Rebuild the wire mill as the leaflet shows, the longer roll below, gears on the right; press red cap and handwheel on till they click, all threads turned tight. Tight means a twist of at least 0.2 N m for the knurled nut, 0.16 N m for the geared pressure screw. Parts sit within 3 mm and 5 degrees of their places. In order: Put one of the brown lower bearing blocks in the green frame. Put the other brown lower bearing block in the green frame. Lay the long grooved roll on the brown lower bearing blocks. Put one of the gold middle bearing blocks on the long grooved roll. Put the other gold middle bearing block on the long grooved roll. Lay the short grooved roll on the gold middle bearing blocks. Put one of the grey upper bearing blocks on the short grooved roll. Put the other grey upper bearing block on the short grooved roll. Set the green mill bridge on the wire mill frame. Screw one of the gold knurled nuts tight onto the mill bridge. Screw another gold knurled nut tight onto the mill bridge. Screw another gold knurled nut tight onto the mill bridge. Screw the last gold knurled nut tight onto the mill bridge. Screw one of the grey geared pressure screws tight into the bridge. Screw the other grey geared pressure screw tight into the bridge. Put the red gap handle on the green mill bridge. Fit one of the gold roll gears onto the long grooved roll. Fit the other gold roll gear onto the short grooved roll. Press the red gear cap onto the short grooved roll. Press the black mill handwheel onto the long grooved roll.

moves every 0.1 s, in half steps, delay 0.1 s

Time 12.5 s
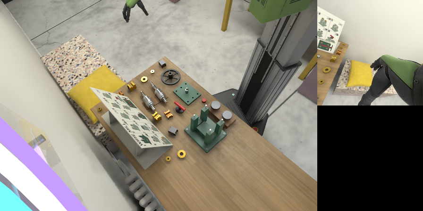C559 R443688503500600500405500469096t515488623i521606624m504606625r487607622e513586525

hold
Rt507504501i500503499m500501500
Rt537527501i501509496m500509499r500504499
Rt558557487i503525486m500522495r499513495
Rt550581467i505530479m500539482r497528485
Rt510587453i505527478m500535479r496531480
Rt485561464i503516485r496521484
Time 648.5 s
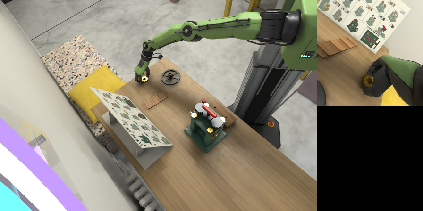C559 R443761449500600500429500429033t515522624i524570625m506570625r490540563e516675449

Rr500500497
hold
Rr500501497
hold
R500500500
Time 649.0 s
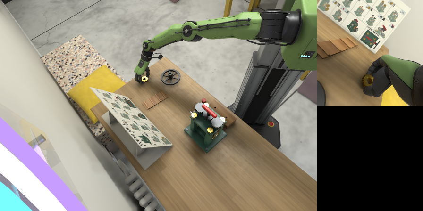C559 R443761449500600500429500429033t515522624i524569625m506570625r490541559e516675449

R500492500r500501499e500492500
R500474500e500476500
R500456500e500460500
R502448499r500501499e500452500
R504448500e500452500
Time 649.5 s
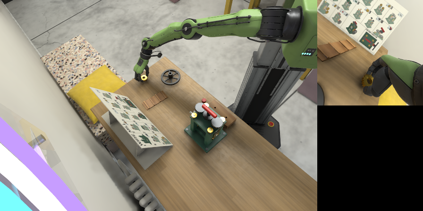C559 R443756449500600500430500429033t515522624i524569625m506570625r490542557e516671449

R502458499e500456500
R500474500e501470502
hold
hold
hold
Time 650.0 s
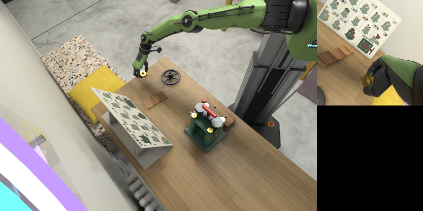C559 R443747449500600500430500429033t515522624i524569625m506570625r490543556e516662449

hold
B500500499
B496500492
B488500478
R503498505 B479501462
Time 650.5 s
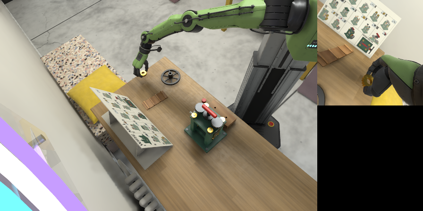C559 R443747452500600500429500430033t515522624i524569625m506570625r490543556e516662450

R504498511 B471501447
B465502438
R503498505 B462502432
B461502430
B463502433
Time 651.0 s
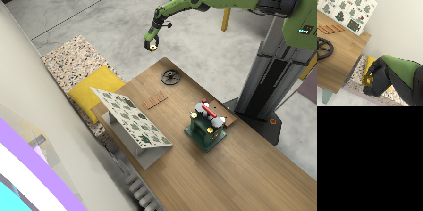C559 R460747508500600500415500447033t515522624i524569625m506570625r490543556e529662487

B467502440
B474501452
B482501468
R495498491 B491501484
R494498490 B497500502
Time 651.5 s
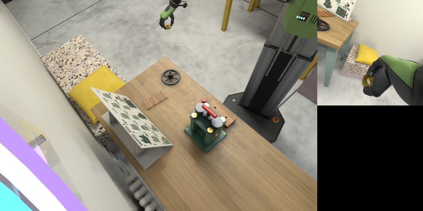C559 R484747552500600499407500463033t515522624i524569625m506570625r490543556e549662521

B500500519
B501500536
R499500498 B501500550
R500498496 B500500560
R500498496 B500500567
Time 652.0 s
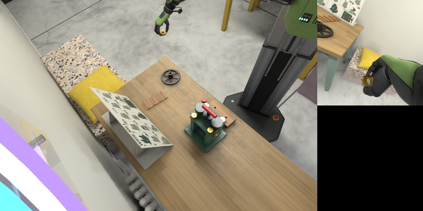C559 R470747527500600499413500450033t515522624i524569625m506570625r490543556e541662508

B500500571
B500500570
B500500564
B500500555
B500500542
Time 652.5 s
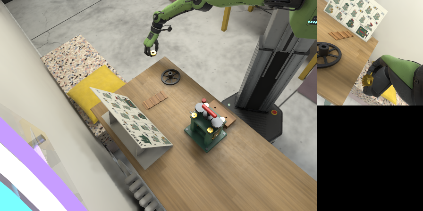C559 R457747486500600500426500432033t515522624i524569625m506570625r490543556e531662486

B500500527
R502498503 B500500511
R501498506
hold
Ri498490497m501490497
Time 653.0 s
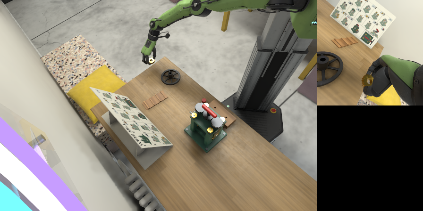C559 R455747474500600500431500427033t515522624i524569625m506570625r490543556e528662476

hold
hold
R509500479493498495500
R516502456485496490500
R526500429478494485500
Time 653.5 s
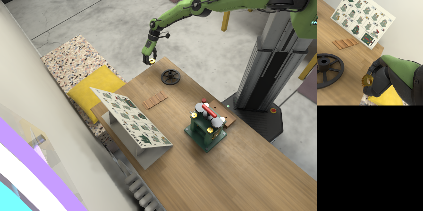C559 R456747471503600496432499427033t515521624i524569625m507570625r490543556e528662476

R533494409470492480500
R540488401465492476500
R543484403464492474500
R547482406463492473500
R550482406463492473500
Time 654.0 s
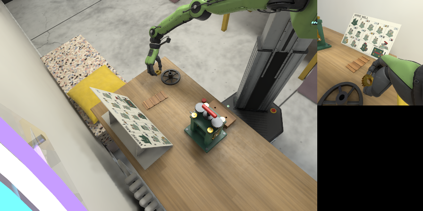C559 R466745446523592469436490424033t515521624i524569625m507570625r490543556e527664473

R550480406466492473500
R547480406467492475500
R546480404466492478500
R545482402467494480500
R545482402468494481500t503520495
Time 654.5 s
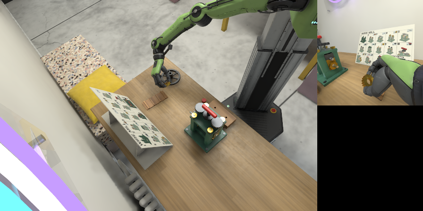C559 R480739420545571446438481424033t515521624i524569625m507570625r490543556e528669469

R545480402468494481500
R545480402467496480500
R547480406466498478500
R551484413466500473500
R554490422464500470500
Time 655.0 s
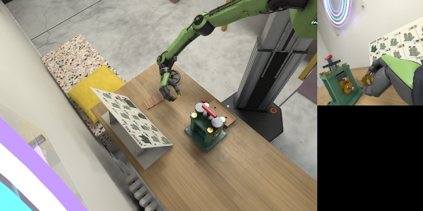C559 R493733393558542430436470429033t516521624i524569625m507570625r490543556e531677462

R559500438464502466500
R558510452468502465500
R547512470477502472500
R532510484484500481500
R517504493492500491500
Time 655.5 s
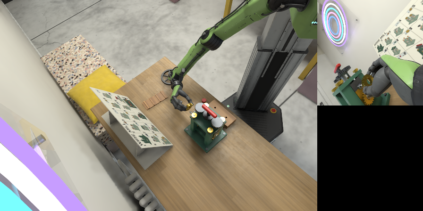C559 R506733379564503423427471438033t516521624i524569625m507570625r490543556e540692451

hold
hold
R500500500500500500500
hold
hold
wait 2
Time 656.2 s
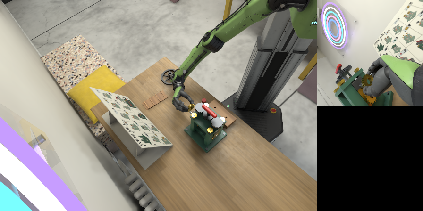C559 R508733379564500423426472439033t516521624i524569625m507570625r490543556e542694449

hold
R504498495499500503500
R510498490497500506500
R511498487495500507500
R511498487496500505500
R513498486496500505500
R511500487497500506500
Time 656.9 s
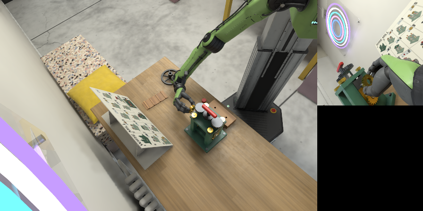C559 R510733376564501423428467440033t516521624i524569625m507570625r490543556e543694448

R508500491
R508500493
R506500494498500501500
R506498494
hold
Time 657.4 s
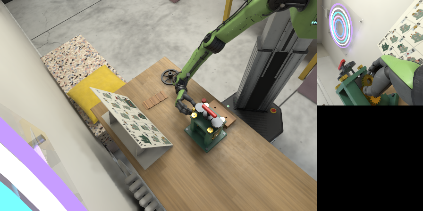C559 R512733374564501423429464440033t516521624i524569625m507570625r490543556e544695448

hold
hold
hold
R500500500
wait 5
R502498499
Rt501520495i498491498
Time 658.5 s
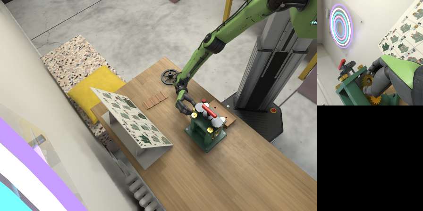C559 R512733373564501423429463440033t516521624i524569625m507570625r490543556e544695448

hold
hold
hold
R501500497
R502500496
R504498495
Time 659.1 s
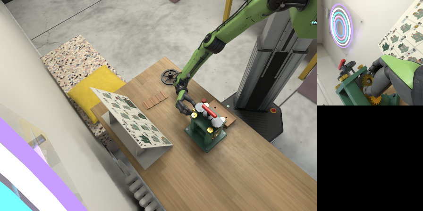C559 R512733373564501423429463440033t516521624i524569625m507570625r490543556e544695448

R505498497501500502500
R504498495
R506498494
R508500493498500501500
R508500493
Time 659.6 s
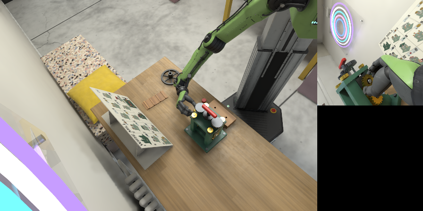C559 R514733372564502423429463440033t516521624i524569625m507570625r490543556e544695449

R505498493
R505498493
R506500494
R506500494
hold
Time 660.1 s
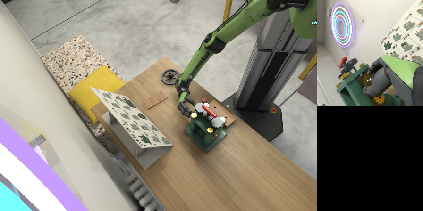C559 R515733370564502423429462440033t515521624i524569625m507570625r490543556e545696449

hold
R502498499
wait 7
R502500499t501514497i499494499m499493498
Rt500504500i500498500m500498500
Rt500499500i500501500m500501500
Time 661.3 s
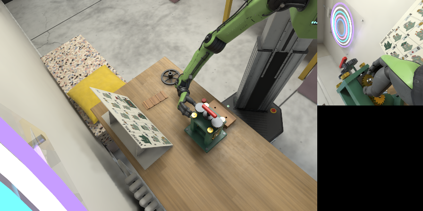C559 R515733370564502423429462440034t515521624i524569625m506570625r490543556e545696449

Rt500498500i500502500m501502500
Rt500497500i500504500m501504500
Rt500496500i500506500m500505500
Rt500493500i500512500m500509500r500498505
Rt500495500i500512500r500499505
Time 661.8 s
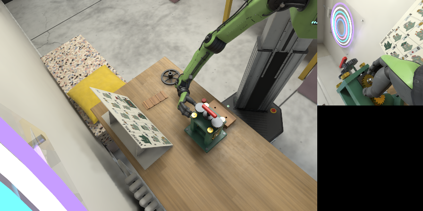C559 R515733370564502423429462440041t515517625i524572625m507574626r490543556e545696449

Rt500498500m500504500r500499505
Ri500501500r500499505
Rr500499505
Ri500498501
Ri500498500
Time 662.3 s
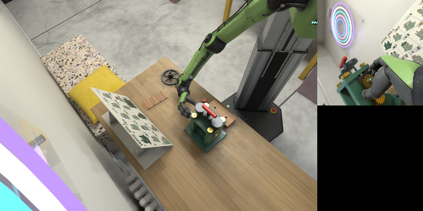C559 R515733370564502423429462440054t515513625i524582625m507581626r490540564e545696449

hold
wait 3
R485500518503500498500t500505500i500495500m499495500
R471498538508498498500
R466494557514496508500t500501500i500499500m500499500
R471490565519490521500t500506499i500497500m500497499
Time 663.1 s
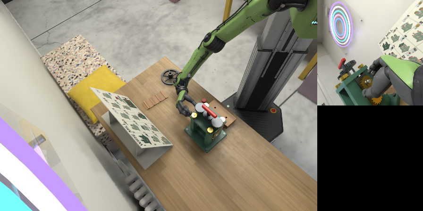C559 R512733374564503424429465439046t515516625i524577625m506577626r490541566e543694450

R486488556522486534500t500500499i500500501m500499500
R502490540523484540500t500506499i500497500m500496499
R513496527524482542500t500499500i500501500m500500501
R517500520526480541500i500500499m500501500
R518504519528480540500i500501500
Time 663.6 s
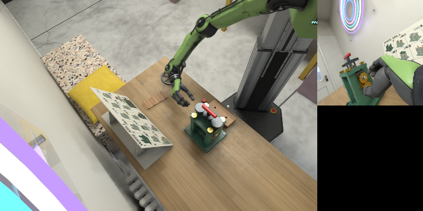C559 R510733388567542438452460422040t515520624i524575625m506575625r490541566e532676467

R517508520528478537500
R514508520528478537500
R510508517528476537500
R506510518528474537500
R505512516527472535500
